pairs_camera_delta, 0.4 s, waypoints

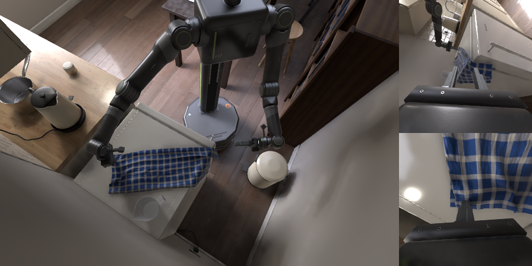R -459 148 1113, -1 40 92, 23 89 -39, 0. L 202 58 1120, -99 5 14, 14 14 98, 37. Camera 1103, 1 -40 -92

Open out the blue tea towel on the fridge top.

R: position x=+1 y=+1 z=+1 rotation rx=-0.1 ry=+0.0 rz=+0.1 grip=+30 | L: position x=+0 y=+0 z=+0
